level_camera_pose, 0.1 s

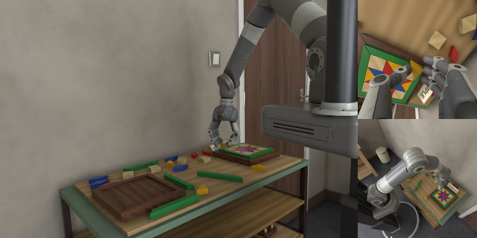R 194 288 1199, -9 99 6, -88 -11 47, 27, tips 0 -25 175, 30 23 177, 0 25 178, -30 22 177. Base. Camera 1182, -1 14 99, 100 5 0
R549572550491599506412489547027t500500500i500500500m500500500r500500500 B500500500

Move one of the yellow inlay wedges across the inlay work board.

R546572537490599504409489540012t500503499i500499500m500496499
